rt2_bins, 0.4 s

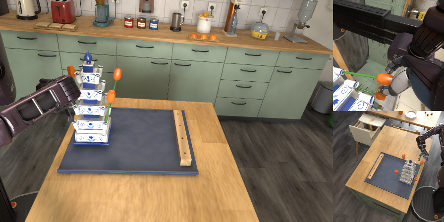R 266 -150 1114, 36 80 -48, -92 37 -8, 41, tips 12 13 105, 20 66 105, 5 66 105, -9 34 51, -18 34 46. Base. Camera 294 -925 1534, 37 76 -54, 92 -38 9

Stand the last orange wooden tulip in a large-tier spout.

0 123 102 145 128 128 117 126 128 128 128 128 128 128 128 128 128 128 129 129 128 128 129 128 128 128
